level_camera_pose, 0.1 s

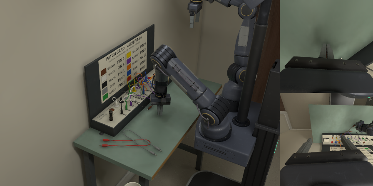R 320 647 1793, 0 100 -1, -42 0 -91, 100. L 116 1089 1504, 0 100 1, -100 0 -4, 3. Base. Camera 1110, 0 53 85, 100 0 0
R580662698500600499458500409100 L529772626500600501400500496003 B500500500

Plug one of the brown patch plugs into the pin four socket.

L534772618500600500401500486000
